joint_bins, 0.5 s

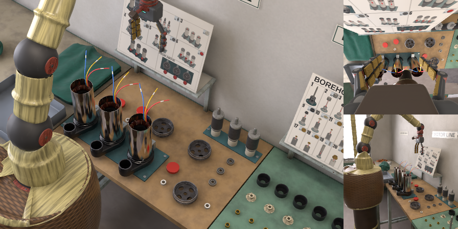R joints -5 20 13 89 0 58 5, 636 53 430, -1 0 -100, 0 -100 0, 112. Torso joints 386. Base. Camera -481 -851 1594, 56 39 -73, 60 -80 4

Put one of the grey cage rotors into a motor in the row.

162 143 134 120 128 115 97 86 128 128 128 128
